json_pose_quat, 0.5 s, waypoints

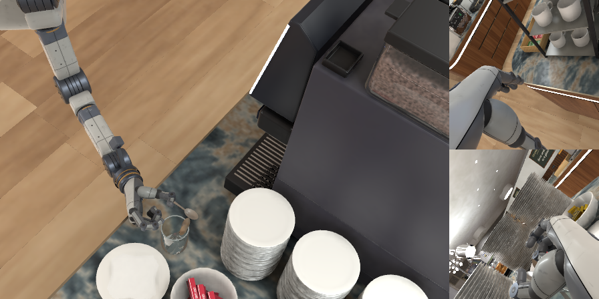R 321 -663 147, 85 -49 17, -51 -85 10, 21, tips 16 22 106, 17 72 108, 7 43 74, -10 41 65, -22 40 58. L 525 -82 388, 0 0 -100, -100 0 0, 96, tips 15 12 123, 21 -106 124, 4 -106 125, -13 -107 122, -28 -104 102. Camera 240 -1257 1322, 16 53 -83, 98 -15 10
{"right": {"position": [0.321, -0.663, 0.147], "rotation": [0.237, 0.630, -0.134, 0.727], "gripper": 0.021, "thumb": [0.016, 0.022, 0.106], "index": [0.017, 0.072, 0.108], "middle": [0.007, 0.043, 0.074], "ring": [-0.010, 0.041, 0.065], "little": [-0.022, 0.040, 0.058]}, "left": {"position": [0.525, -0.082, 0.388], "rotation": [0.000, 0.708, -0.707, -0.001], "gripper": 0.096, "thumb": [0.015, 0.012, 0.123], "index": [0.021, -0.106, 0.124], "middle": [0.004, -0.106, 0.125], "ring": [-0.013, -0.107, 0.122], "little": [-0.028, -0.104, 0.102]}}

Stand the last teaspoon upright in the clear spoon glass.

{"right": {"position": [0.307, -0.647, 0.183], "rotation": [0.216, 0.706, -0.172, 0.652], "index": [0.016, 0.073, 0.108], "middle": [0.007, 0.044, 0.074], "little": [-0.021, 0.039, 0.059]}}
